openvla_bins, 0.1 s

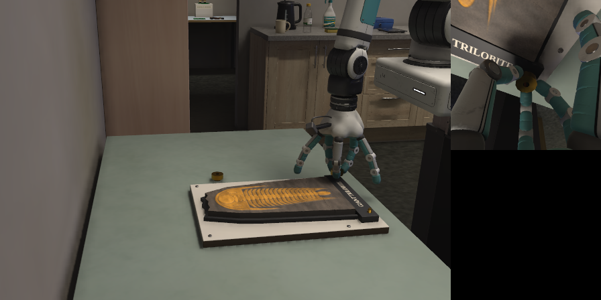R 264 46 1149, -1 94 34, 31 -32 90, 24, tips 0 -20 146, 89 -29 145, 12 16 146, -12 17 146, -89 -29 145. Base. Camera 1332, 1 -94 -34

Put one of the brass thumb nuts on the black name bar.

128 128 128 128 160 139 16 128 128 128 128 128 128 127 128 128 128 128 128 128 128 128 128 128 128
